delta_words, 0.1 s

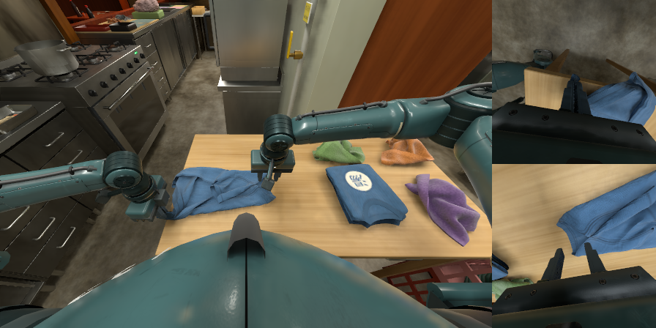R 70 420 313, 1 98 19, -100 1 1, 40. L -251 470 213, 0 100 0, 1 0 100, 3. Base. Head 0 49. Camera 1306, 0 75 66, 100 0 0

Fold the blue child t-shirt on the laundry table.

R left 21 down 16 away 4 tipaway 1 L right 0 tipaway 0 close 2 B500500500 E500500
